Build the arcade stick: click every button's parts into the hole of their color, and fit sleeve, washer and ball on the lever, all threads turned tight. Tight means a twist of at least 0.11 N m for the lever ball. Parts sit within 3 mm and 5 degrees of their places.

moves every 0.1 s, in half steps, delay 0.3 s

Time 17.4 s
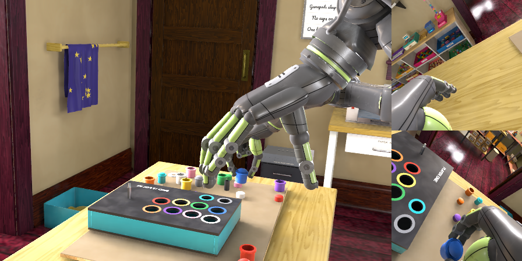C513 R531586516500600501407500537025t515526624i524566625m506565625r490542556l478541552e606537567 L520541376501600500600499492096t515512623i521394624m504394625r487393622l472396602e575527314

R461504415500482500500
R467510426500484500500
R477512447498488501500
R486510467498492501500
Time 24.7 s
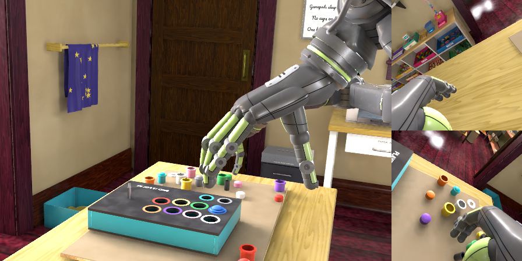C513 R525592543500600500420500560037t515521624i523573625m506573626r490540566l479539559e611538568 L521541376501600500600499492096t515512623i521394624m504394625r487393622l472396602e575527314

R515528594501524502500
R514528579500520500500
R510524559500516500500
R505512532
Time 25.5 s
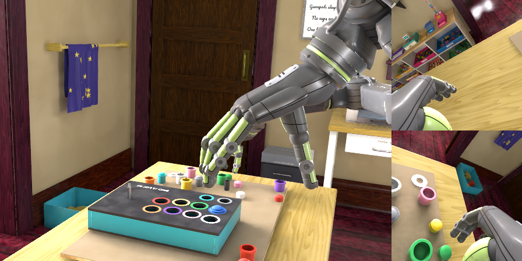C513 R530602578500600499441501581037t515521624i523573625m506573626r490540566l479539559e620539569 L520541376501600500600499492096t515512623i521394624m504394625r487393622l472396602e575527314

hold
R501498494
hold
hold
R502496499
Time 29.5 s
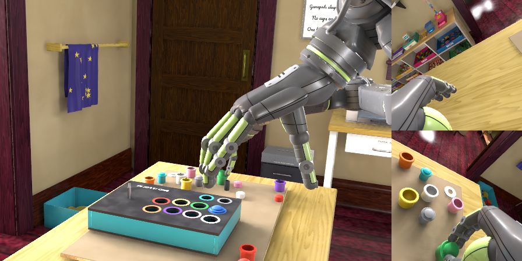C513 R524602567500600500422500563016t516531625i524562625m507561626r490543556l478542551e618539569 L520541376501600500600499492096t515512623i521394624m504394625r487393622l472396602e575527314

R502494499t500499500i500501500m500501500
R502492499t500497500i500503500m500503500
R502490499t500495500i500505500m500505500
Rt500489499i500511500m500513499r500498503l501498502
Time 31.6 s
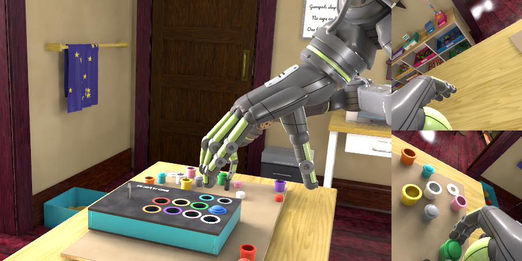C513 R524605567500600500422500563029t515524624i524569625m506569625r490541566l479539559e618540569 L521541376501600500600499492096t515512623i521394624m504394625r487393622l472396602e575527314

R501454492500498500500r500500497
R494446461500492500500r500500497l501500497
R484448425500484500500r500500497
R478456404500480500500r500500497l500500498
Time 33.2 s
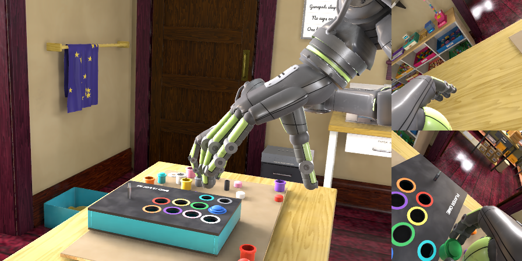C513 R510585507500600500404500527027t515527624i524568625m506568625r490542556l478541551e587541560 L520541376501600500600499492096t515512623i521394624m504394625r487393622l472396602e575527314

R492510462500492500500
R499506483
hold
hold
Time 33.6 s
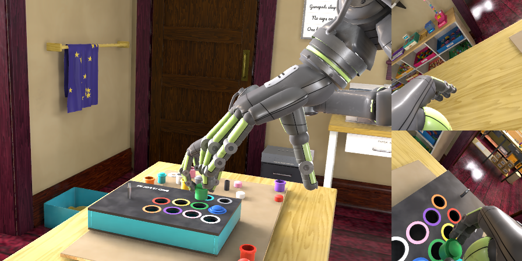C513 R507588491500600501401500517027t515527624i524568625m506568625r490542556l478541551e575542552 L520542376501600500600499492096t515512623i521394624m504394625r487393622l472396602e575527313

R501498502
R501500502
R500504503
R498512504
R500520503
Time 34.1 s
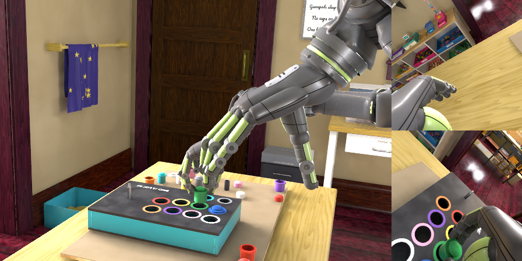C513 R506588489500600500401500516027t515527624i524568625m506568625r490542556l478541551e574543551 L521541376501600500600499492096t515512623i521394624m504394625r487393622l472396602e575528314

R501524502
R501520502
R503514500
R501506502
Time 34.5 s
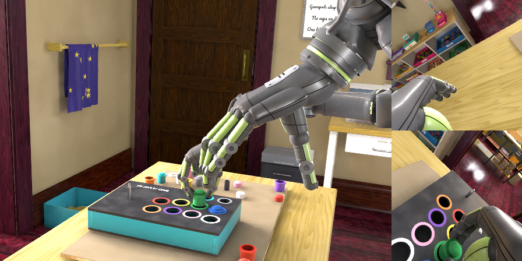C513 R506591490500600500401500516027t515527624i524568625m506568625r490542556l478541551e574544551 L520541376501600500600499492096t515512623i521394624m504394625r487393622l472396602e575528314

hold
hold
hold
hold
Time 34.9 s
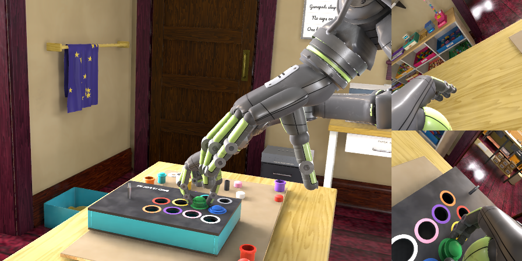C513 R506595490500600500401500516027t515527624i524568625m506568625r490542556l478541551e574546551 L520541376501600500600499492096t515512623i521394624m504394625r487393622l472396602e575528314

R501498502
R503498503
hold
hold
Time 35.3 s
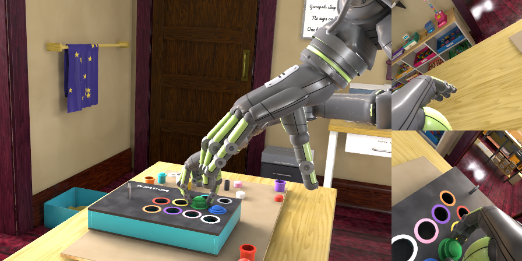C513 R506595490500600500401500516027t515526624i524568625m506568625r490542556l478541551e574546551 L520541376501600500600499492096t515512623i521394624m504394625r487393622l472396602e575528314

Rt500510498m500495499r500501500
Rt500509498
Rt500505499i500498499m500497499
Rt500501500i500501500m500500499r500499500
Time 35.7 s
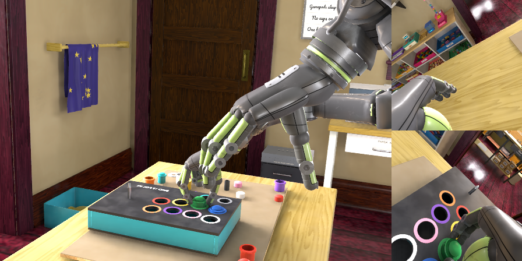C513 R506595490500600500401500516027t515526624i524568625m506568625r490542556l478541551e574546551 L520541376501600500600499492096t515512623i521394624m504394625r487393622l472396602e575528314

R501492502t500498500i500502500m500502500
R501480502t500498500i500503500m500503500
R503478500
Rt500499500i500501500m500501500
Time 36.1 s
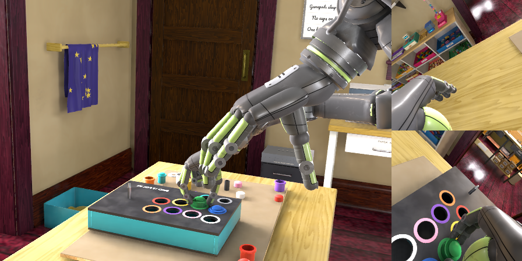C513 R506595490500600500401500516028t515525624i524569625m506569625r490543556l478542551e574546551 L520541376501600500600499492096t515512623i521394624m504394625r487393622l472396602e575528314

Rt500499500r500499504l500498504
Rl500499503
Rt500499500r500499507l501499506
Rl501499504
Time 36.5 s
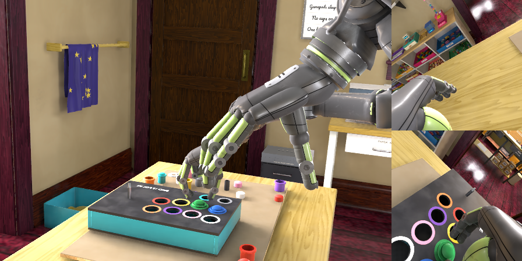C513 R506592490500600500401500516033t515523624i524571625m506571625r490542556l478542551e574545551 L520541376501600500600499492096t515512623i521394624m504394625r487393622l472396602e575528314

Rr500499504l501499504
Rr500500502l500500502
Rl500500501
hold
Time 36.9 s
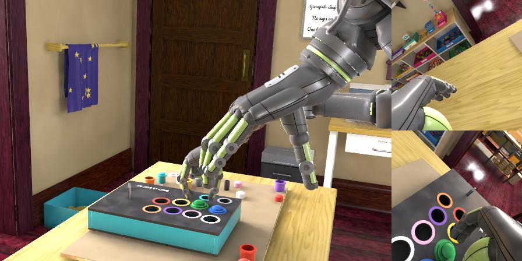C513 R506592490500600500401500516034t515523624i524571625m506571625r490541564l479539557e574545551 L520541376501600500600499492096t515512623i521394624m504394625r487393622l472396602e575528314

hold
R502500499t500505500i500496500m500495500r500500501
hold
R502500499t500505500i500496500m500495500
Rt500505500i500496500m500495500
Rt500504500i500496500m500495500
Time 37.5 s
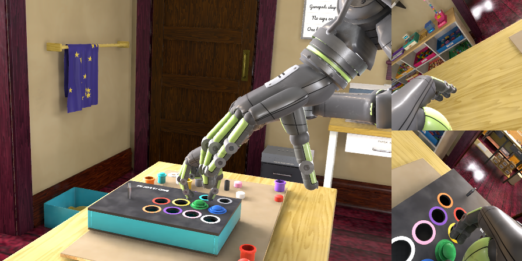C513 R506592490500600500401500516029t515525624i524569625m506569625r490540566l479539559e574545551 L520541376501600500600499492096t515512623i521394624m504394625r487393622l472396602e575528314

Rt500504500i500496500m500495500
Rt500504500i500496500m500495500
R503500500t500504500i500496500m500495500
R503506500t500505500i500496500m500495500
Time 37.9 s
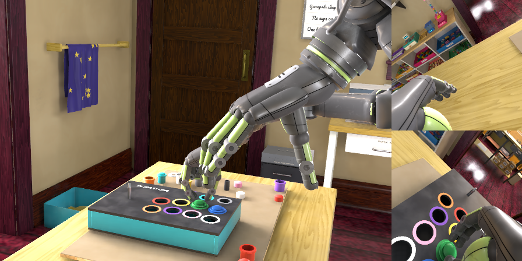C513 R506592490500600500401500516018t515531624i524564625m506562625r490540566l479539559e574545551 L520541376501600500600499492096t515512623i521394624m504394625r487393622l472396602e575528314

R503512500t500505500i500496500m500494500
R503522503t500505500i500495500m500495500
R504534502t500505500i500495500m500496500
R507544502t500501499i500495500
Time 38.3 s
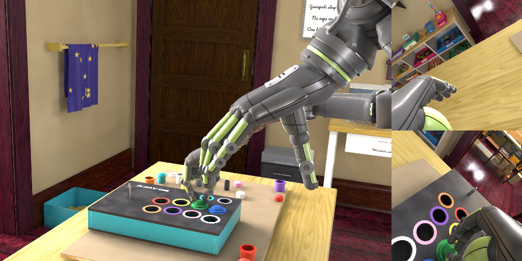C513 R506593490499600500401499516006t515536625i524559625m506556625r490540566l479539559e574545551 L520541376501600500600499492096t515512623i521394624m504394625r487393622l472396602e575528314

R507548502i500495500
R507550502t500509497i499499499r500500499
Rt501512497i499499498m500498499r500500497l500500498
Ri499500499
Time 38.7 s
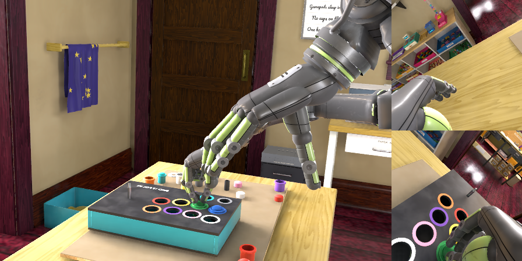C513 R505593490497600500401497516002t515536625i524553626m506553624r490540566l479539559e574546551 L521541376501600500600499492096t515512623i521394624m504394625r487393622l472396602e575528314

Rr500500497l500500497
R504542505
R505512506t501503499i500503500m500504501l501500500
R506480513t501490501i501512501m500515503r500500502l500500502e505482506
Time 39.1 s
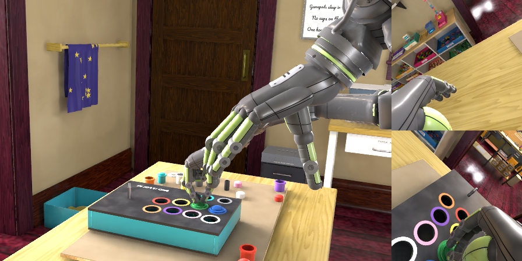C513 R506594490498600500401498516000t514538624i523554625m506552623r491540564l479539557e574547550 L522541376501600500600499492096t515512623i521394624m504394625r487393622l472396602e575528314

R517468543502508499500t501481501i502517500m500521502e528478524
R533468574500516500500t500482501i500514500l500500502e553480542
R545484590500518500500m500508500r499500502l500500502e568490548
R545492592500518500500i499503500e575492547
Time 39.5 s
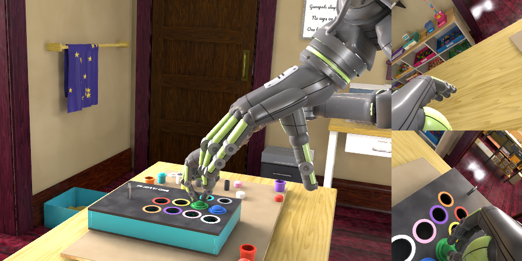C513 R506591491500600500401500516012t515535624i524562626m506561625r491540564l479539557e575545551 L520542376501600500600499492096t515512623i521394624m504394625r487393622l472396602e575528314

R540500592500518500500r500500501e574492540
R537506592500518500500e574494533
R538510590500518500500e575494528
R540510589500520500500e576488526
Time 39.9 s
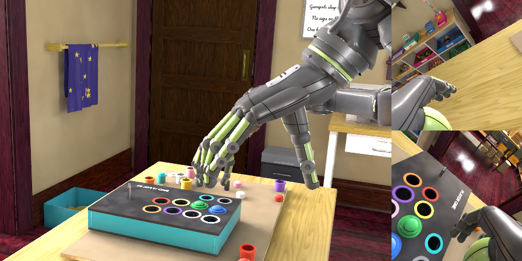C513 R515589510500600500404500529037t515521625i524573625m506573625r490540566l478539560e588542560 L521541376501600500600499492096t515512623i521394624m504394625r487393622l472396602e575527314

R540514589500520500500
R539516587500518500500
R539520587500518500500
R537522589500518500500
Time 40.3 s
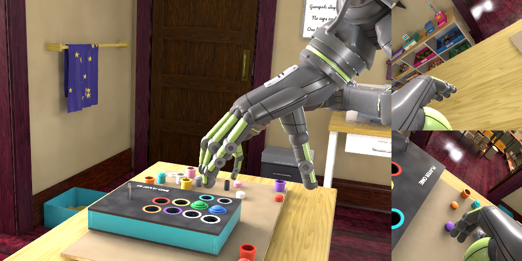C513 R523591530500600500409500542038t515521625i524573625m506573625r490540566l478539560e604540567 L520541376501600500600499492096t515512623i521394624m504394625r487393622l472396602e575527314

R536528587500518500500
R535530583500518500500
R530530568500516500500
R524526551501512502500
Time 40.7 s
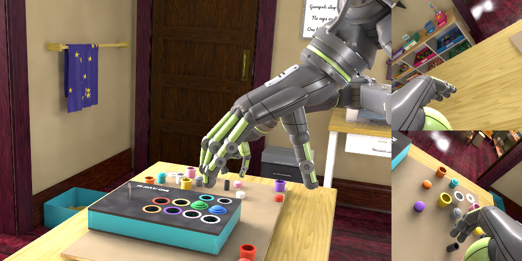C513 R530596549500600500416500554038t515521625i524573625m506573625r490540566l478539560e619539569 L521541376501600500600499492096t515512623i521394624m504394625r487393622l472396602e575527314

R513516525501508502500
hold
hold
hold
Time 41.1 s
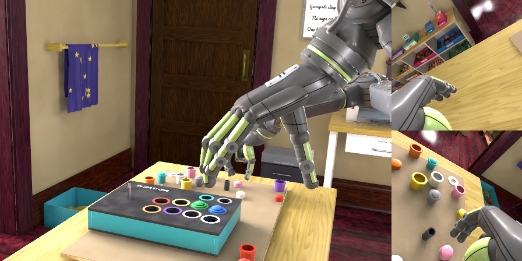C513 R536602563500600500422500562038t515521625i524573625m506573625r490540566l478539560e628537570 L521541376501600500600499492096t515512623i521394624m504394625r487393622l472396602e575527314

hold
hold
R499496498
hold
hold
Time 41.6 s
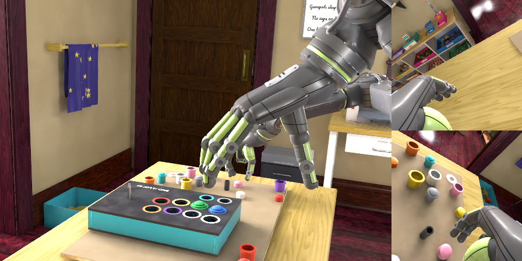C513 R536603563500600500422500563038t515521625i524573625m506573625r490540566l478539560e628537570 L521541376501600500600499492096t515512623i521394624m504394625r487393622l472396602e575527314

hold
R502514496t500507500i500495500m500495500
R503530495
R502530496t500507500i500495500m500495500
R502516499t500506500i500495500m500495500
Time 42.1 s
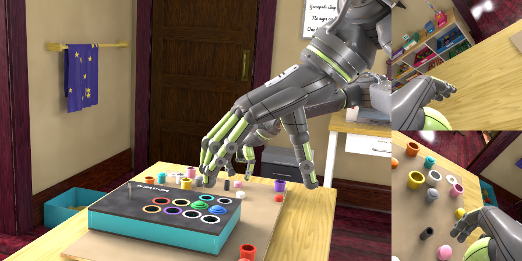C513 R536603563500600500422500563038t515521625i524573625m506573625r490540566l478539560e628537570 L521541376501600500600499492096t515512623i521394624m504394625r487393622l472396602e575527314

R500506500t500505500i500495500m500495500
Rt500506500i500495500m500494500
Rt500501500i500494500m500494500
R502494499t500505498i500498499m500498499
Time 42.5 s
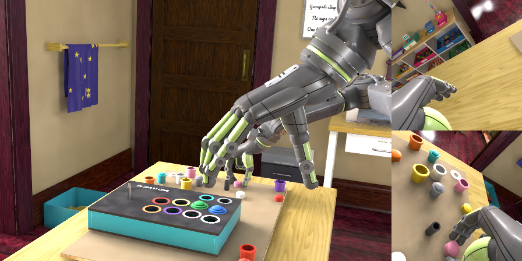C513 R536608562500600500422500563023t515529625i524567626m506567626r490540566l478539560e627538570 L521541376501600500600499492096t515512623i521394624m504394625r487393622l472396602e575527314

R503474497t501511496i499497498m500497497r500500498l501500498
R496454501t502518494i499495498m500495497r500500497
R470448514500496500500t502516495r500500497l501500497
R442456527500494500500t502514496i499493498m499493497r500500497
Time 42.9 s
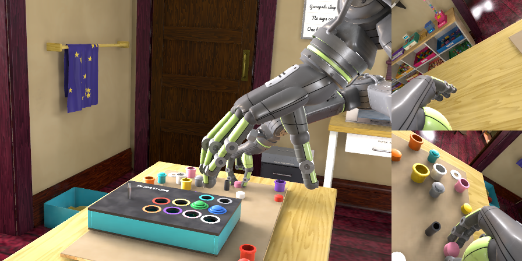C513 R536608562500600500422500563018t515530625i524563626m506562626r490540566l478539560e627538570 L521541376501600500600499492096t515512623i521394624m504394625r487393622l472396602e575527314

R423468535500494500500i498492498r500500497l501500497
R418480539500494500500r500500497
R417488540500494500500r500500497l500500498
R420494538501496502500r500501497l500500498e426506489
